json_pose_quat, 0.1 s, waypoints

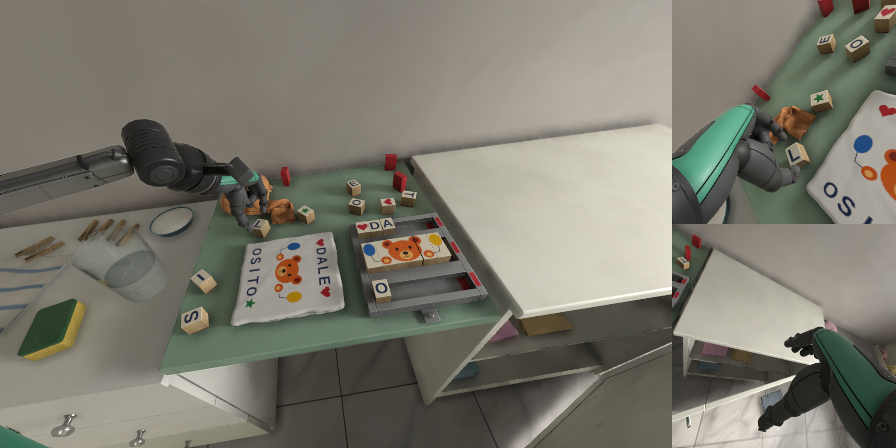R 353 -408 312, 0 0 -100, 100 0 0, 96, tips 15 -12 123, 21 106 124, 4 106 125, -13 107 122, -28 104 102. L 528 294 49, 0 -1 -100, -100 5 0, 24, tips 15 -20 124, 15 -74 125, 7 -44 74, -10 -41 66, -22 -39 59. Base. Head 15 28. Camera 212 23 376, 68 22 -70, 24 -97 -7
{"right": {"position": [0.353, -0.408, 0.312], "rotation": [0.000, -0.707, -0.707, 0.000], "gripper": 0.096, "thumb": [0.015, -0.012, 0.123], "index": [0.021, 0.106, 0.124], "middle": [0.004, 0.106, 0.125], "ring": [-0.013, 0.107, 0.122], "little": [-0.028, 0.104, 0.102]}, "left": {"position": [0.528, 0.294, 0.049], "rotation": [0.003, 0.689, -0.725, 0.002], "gripper": 0.024, "thumb": [0.015, -0.020, 0.124], "index": [0.015, -0.074, 0.125], "middle": [0.007, -0.044, 0.074], "ring": [-0.010, -0.041, 0.066], "little": [-0.022, -0.039, 0.059]}, "base": [0.000, 0.000, 0.000], "head": [0.255, 0.492]}

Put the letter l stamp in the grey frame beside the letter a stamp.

{"left": {"position": [0.528, 0.294, 0.032], "rotation": [-0.002, 0.691, -0.723, 0.002], "gripper": 0.016, "thumb": [0.015, -0.025, 0.124], "index": [0.015, -0.069, 0.125], "middle": [0.006, -0.044, 0.074], "ring": [-0.010, -0.040, 0.065], "little": [-0.021, -0.039, 0.059]}, "base": [0.000, -0.001, -0.001], "head": [0.248, 0.492]}
